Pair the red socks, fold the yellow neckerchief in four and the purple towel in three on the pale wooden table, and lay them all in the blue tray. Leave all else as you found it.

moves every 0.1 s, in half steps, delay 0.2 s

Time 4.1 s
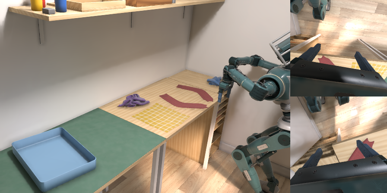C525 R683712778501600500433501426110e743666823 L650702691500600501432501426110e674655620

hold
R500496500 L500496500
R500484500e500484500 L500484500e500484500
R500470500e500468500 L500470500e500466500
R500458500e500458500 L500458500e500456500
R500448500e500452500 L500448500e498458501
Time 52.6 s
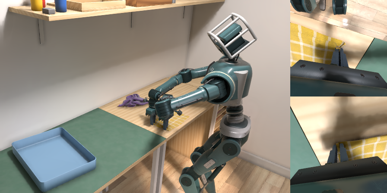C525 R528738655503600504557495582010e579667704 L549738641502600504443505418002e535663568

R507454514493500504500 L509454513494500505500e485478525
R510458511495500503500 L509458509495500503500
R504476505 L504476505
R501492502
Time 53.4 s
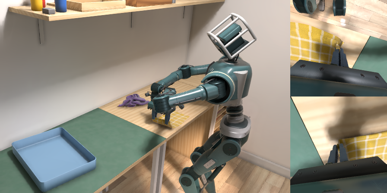C525 R530729658501600500557500582008e579663714 L551729644500600500443500418002e532659572

R527458538486500512500 L528456540489500510500
R541440556478500515500 L542438558484500512500
R549430563477500516500 L550430565480500514500
R554434569476500519500 L555434571478500515500e500462654
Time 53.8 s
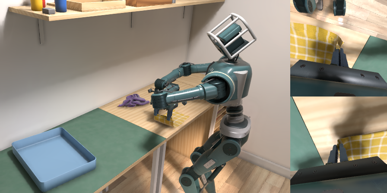C525 R534723664494600493557510582008e582662724 L555722650495600494443493418002e530658581

R558450574474500519500 L559450576478500515500e518432663
R562488577474500519500 L561486579478500515500e541440665
R559528576475500517500 L559528580480500514500e560486649
R556554573478500515500 L557554575481500511500e568526625
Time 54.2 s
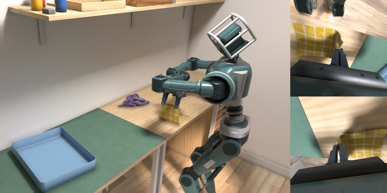C525 R546710679479594474554533577008e599659751 L567710665483596478446472421002e530648614

R552564570480498514500 L554564569485502510500e578542609
R546560558484498512500 L547560559489502510500
R538552550487500511500 L540552550490502507500
R527540538492500506500 L529542537
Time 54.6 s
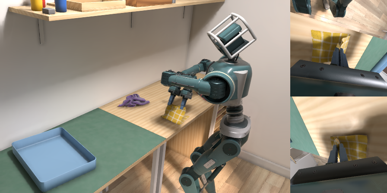C525 R558722695469586459549551571008e627666768 L579722681474590464449456426002e545650642

R519534526 L522536527498500501500
R514530520 L516532519e528532515
R514528520500502500500 L513528518e521552501
R511518513 L508518512500500500500e513546496
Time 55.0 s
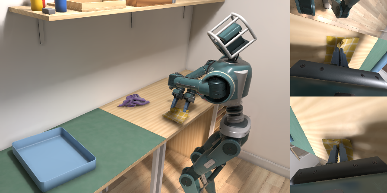C525 R564731702466582454546557568008e641667771 L585730689471587461451452428002e557657653

L504508503e509522500
R500500500
hold
hold
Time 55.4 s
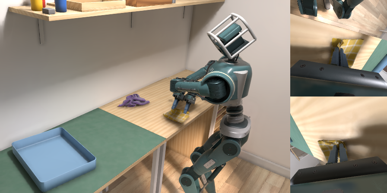C525 R565734705465582454547557567008e644668771 L586734691471587461451452428002e560665653

R496498495500500500514 L498498496500500500517
R496494495 L497494495502500499500
R507492510507500496500 L507492510510500493500
R521490525513500491500 L518492527518500487500
R525488532516500488500 L523488533523500484500
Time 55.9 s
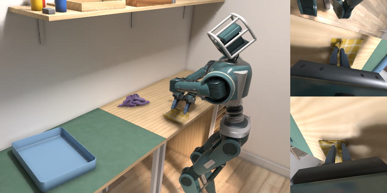C525 R565733704465582454547557567022e644668771 L586733690472588462450452428013e559665652

R524482531517500485500 L522480531526500481500
R514460520522500482500 L513460522532500475500
R507440510528498480500 L499444507537500475500
R502440508525486483500 L462446481533500481500
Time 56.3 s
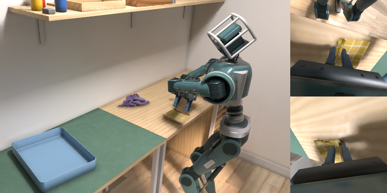C525 R570730710473589464551545573022e645664772 L591730697483596477445471421019e556665650

R502448513519474489500e459466498 L425460461524500490513
R500462518513468494500e476472501 L402478450516498501500e435478398
R498474519507464496500 L394490443510498506500e446476399
R501478520505462497500 L390494440506500508500
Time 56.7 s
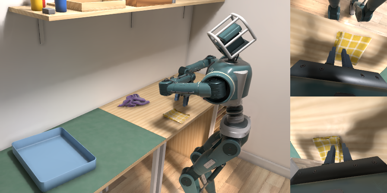C525 R571718713486597480547524585022e636658772 L583719694497600501443499418020e540662632

R501478520506464499500 L391496442504500509500
R499476521506464499500 L390496440504498509500
R499478521506462499500 L390494440506498508500
R499478521506462499500 L390494440506498508500e492480402
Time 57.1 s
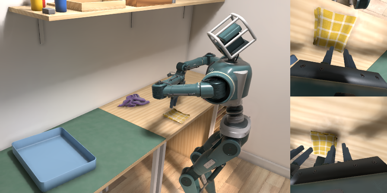C525 R571712717493598482522519596022e635654773 L559717681492599507443501418032e530658610

R502478521506464499500 L393494441506500508500e499480407
R500478522504462500500 L390494440507500510500e506486412
R499478521504462500500 L390494440507498510500e510488421
R499476521504464500500 L390494440506498508500e513488431
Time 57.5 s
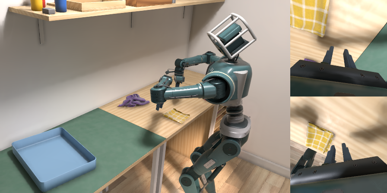C525 R571707722499599485494515599022e634651773 L535715668486598512444502417032e528654587

R499476521505462502500 L390494440506498508500e516490437
R500478522505462502500 L390494440507498510500e516490446
R498478523505462502500 L392494439507500510500
R497478521505462502500 L392494439506500508500
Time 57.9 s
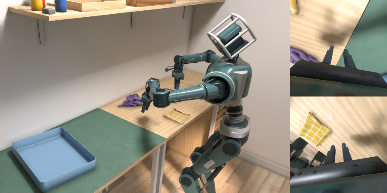C525 R570702727502599489465511593022e634649773 L510714655479596518445503417032e531651571

R499476521505464502500 L393492441506498508500
R499476521506464504500 L390494440506498508500
R497478521506462504500 L393494441507500510500
R497478521504462503500 L393494441507500510500
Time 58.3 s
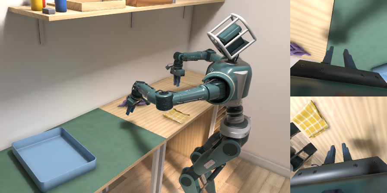C525 R570696732503600493440507580022e634647773 L486713642473594522445504416032e534651563

R497476521504464503500 L393494441507498510500e497500508
R497478521504466503500 L400494446506498508500
R498482519504468503500 L410494453506500508500
R498486514504474503500 L431498463505500506500
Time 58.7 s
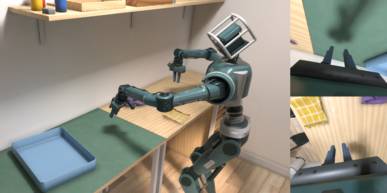C525 R570691736502600497420503560022e635644774 L462711629466590527446505416032e534652562

R498488510504482503500 L452498475
L477498489501500502500
L493500499
hold
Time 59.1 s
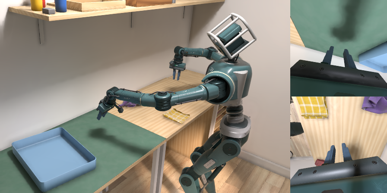C525 R569688740500600500409500542022e636643774 L445710620463588530446506416032e532653569

hold
hold
hold
hold
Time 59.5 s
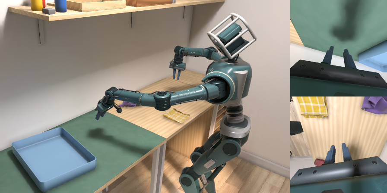C525 R569688740500600500409500542022e636643774 L444710620462587530446505416032e532653569

R499500498
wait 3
B500499499
B501495495
B501489490
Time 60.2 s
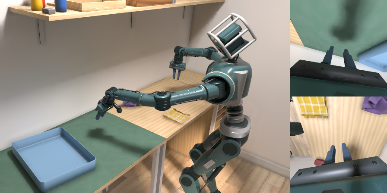C525 R569688740500600500409500542022e636643774 L444710620462587530446505416032e532653569

B502483485
B503478481
B503473477
B503469474
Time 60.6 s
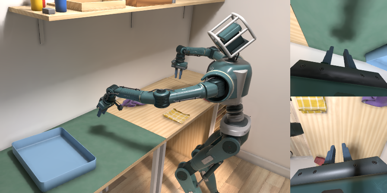C525 R574688747500600500411500545022e641643778 L446710632463587532443505418032e531653576

B503467472
B503466471
B503465470
B504466470
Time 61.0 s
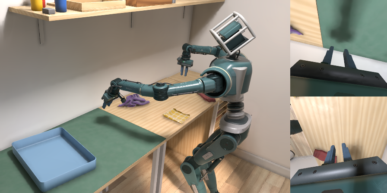C525 R588688766500600500415500553022e656643790 L450710661466588534436505423032e531653598

B504468472
B503470474
B502473477
B502477480
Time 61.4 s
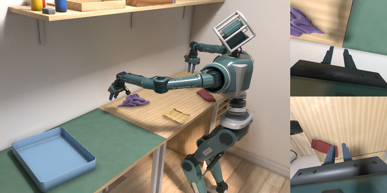C525 R604688784500600500420500560022e675643802 L458710693469588537430505429032e533653622

B502482485
B502488490
B501494494
hold
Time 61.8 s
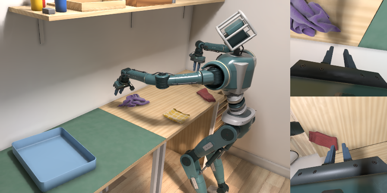C525 R616688795500600500423500564022e689643810 L464710712471588539426505433032e536653639

hold
hold
L500500500
hold
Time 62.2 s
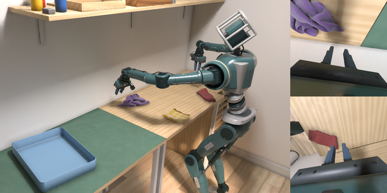C525 R617688795500600500424500565022e691643811 L465710713471587539425505434032e536653641

hold
L504536500500502500500
L507572501500506500500
L508582503500506500500
L508570503500504500500
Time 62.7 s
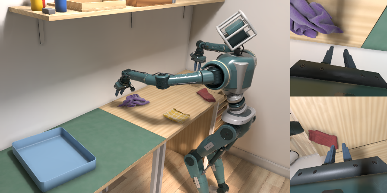C525 R617688796500600500424500565022e691643811 L466715713472588539425505434032e536655641

L507552501500504500500
L502538499
L500534500
L500532500
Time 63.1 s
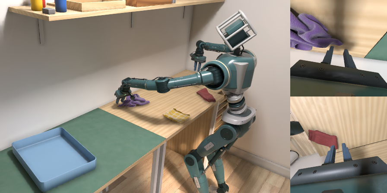C525 R617688796500600500424500565022e691643811 L467729714473588540422505437032e538662644

L502530499
L503526501
L506518504
L511516508498500501468
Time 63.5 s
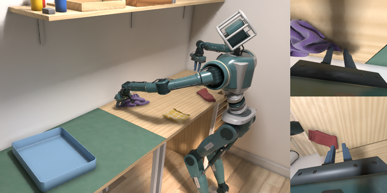C525 R617688796500600500424500565022e691643811 L467736714473587541422505437032e539666647

L514516511
L516516510
L510516506
hold
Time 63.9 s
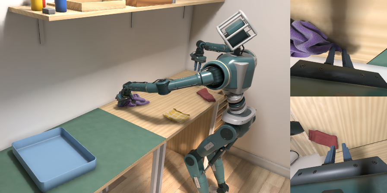C525 R617688795500600500424500565022e691643811 L469736716472587541422505437018e539666646

hold
L500514496496500500500
L499492494488498503500e494478496
L496466493480498510500
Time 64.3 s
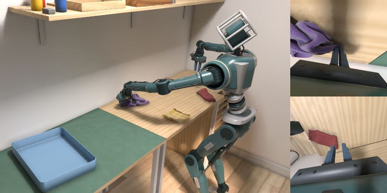C525 R617688796500600500424500565022e691643811 L470735717472587541422505437005e539666646

R499498498498500501500 L497444495479498512500
R497494495495500504523 L508430498483500511500
R493488486491500509500 L529420504486508507500
R489482477484498512500 L548408508487516504500
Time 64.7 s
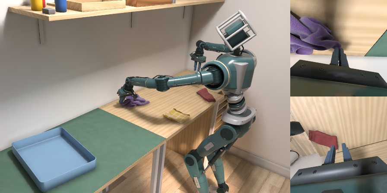C525 R617687795499600499424500565022e691643811 L470727716466589530423492436004e537660645

R487478473479498517500 L560402509488520503500e497450466
R486476471478498518500 L565396510488522503500e497448475
R485474469478498518500 L566398512489524501500e499450480
R483474470478498520500 L566400512488524499500
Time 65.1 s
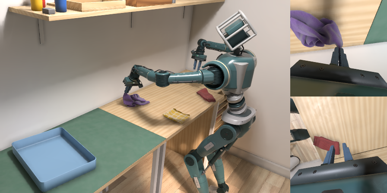C525 R614683790488598486423500564030e693644811 L481706717465590526417483447004e536650638

R483476470480498519500 L571400512490524498500
R487476473479498517500 L576402514492524497500
R487476473479498517500 L581404516494524496500
R487476473481498516500 L587408518493524495500
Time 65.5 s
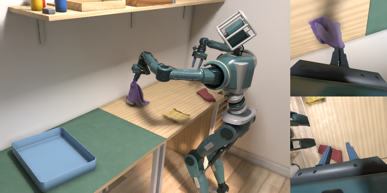C525 R611678784476592470422500563045e697644810 L496684719469592524409479464004e536640634

R488478475482498513500 L589416519496524491500
R489478477482498513500 L595418520497524488500e503460516
R489480478482498513500 L600422522498524487500
R490480480484498512500 L604424522499524485500
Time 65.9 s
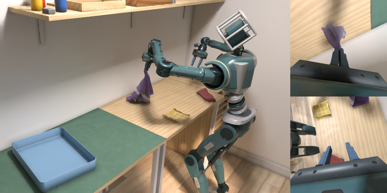C525 R608672778466584457421500562045e699646810 L515665722477594525404482480004e536632636

R490482480486500512500 L604428520499524485500
R490482480484500512500 L603428519499524485500
R492480479484498512500 L604428520499524485500
R490480480484498512500 L604428520501524484500e512460539
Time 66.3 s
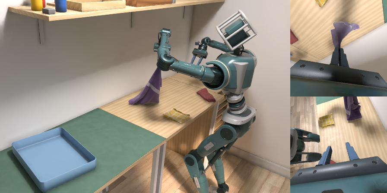C525 R606668773459574447421500561045e701647809 L537648727491596527400491498004e537624641

R490480480484498512500 L603428519501524484500
R491480482486498512500 L600430518500522487500
R491482482486500512500 L596434518500522487500
R492482484487500511500 L586440516500520487500
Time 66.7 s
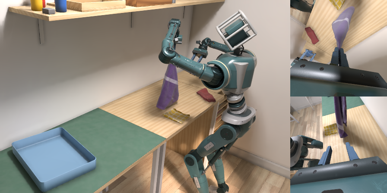C525 R604664769453563438420500560045e702649809 L560632731507596527401502515004e540616650

R494486487490498507500 L563454511500514491500
R496492491494498505500 L541470507499510494500
L521484503500506496500
R500500500498500501500
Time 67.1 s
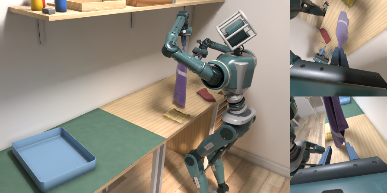C525 R602660766450554432420500560045e702650809 L577621734517595525404510528004e544609660

hold
hold
hold
hold
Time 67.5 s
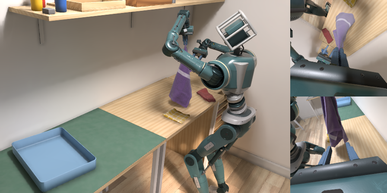C525 R602660765450553432420500559045e703651809 L579619734519595525405511529004e545608662

hold
hold
hold
hold
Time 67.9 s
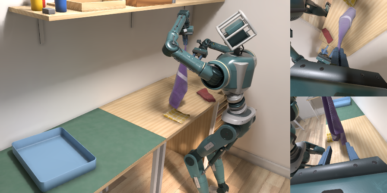C525 R602660765449553432420500559045e703651809 L579620734518595525405511529004e545608662

hold
hold
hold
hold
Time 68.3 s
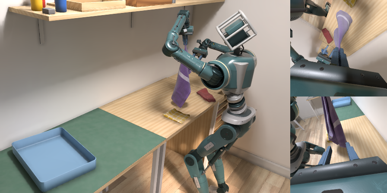C525 R602660765449553432420500559045e703651809 L579620734518595525405511529004e545608662

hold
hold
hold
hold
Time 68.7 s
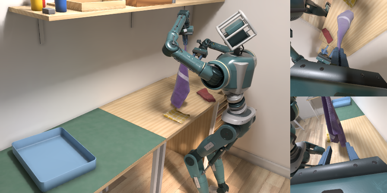C525 R602660765450553432420500559045e703651809 L579620734518595525405511529004e545608662

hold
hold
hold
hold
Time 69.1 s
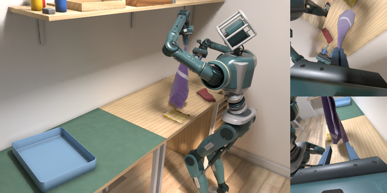C525 R602660765450553432420500559045e703651809 L579620734518595525405511529004e545608661

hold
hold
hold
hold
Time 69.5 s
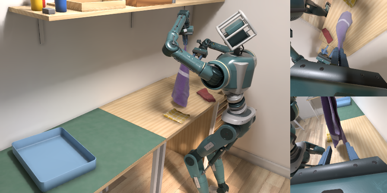C525 R602660765450553432420500559045e703651809 L579620734518595525405511529004e545608662

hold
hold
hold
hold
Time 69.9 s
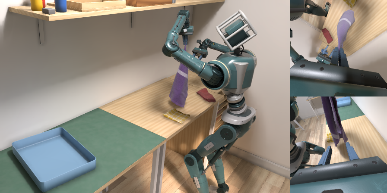C525 R602660765450553432420500559045e703651809 L579620734518595525405511529004e545608662

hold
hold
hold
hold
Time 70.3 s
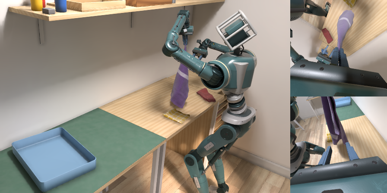C525 R602660765450553432420500559045e703651809 L579620734518595525405511529004e545608662

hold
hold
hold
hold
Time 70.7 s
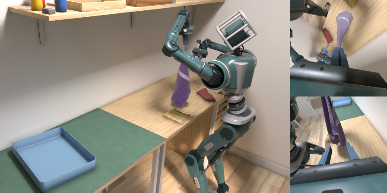C525 R602660765450553432420500559045e703651809 L579620734518595525405511529004e545608662

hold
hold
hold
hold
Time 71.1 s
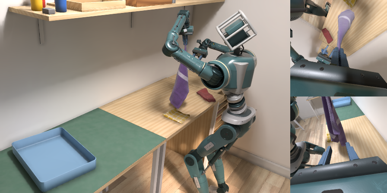C525 R602660765450553432420500559045e703651809 L579620734518595525405511529004e545608662

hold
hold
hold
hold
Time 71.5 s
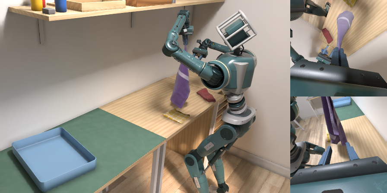C525 R602660765450553432420500559045e703651809 L579620734518595525405511529004e545608662

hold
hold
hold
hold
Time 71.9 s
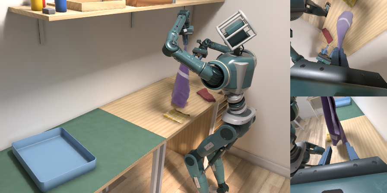C525 R602660765450553432420500559045e703651809 L579620734518595525405511529004e545608662

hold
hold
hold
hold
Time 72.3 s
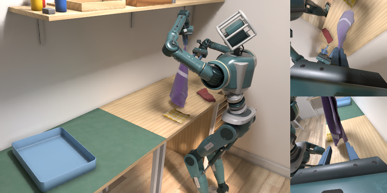C525 R602660765450553432420500559045e703651809 L579620734518595525405511529004e545608662

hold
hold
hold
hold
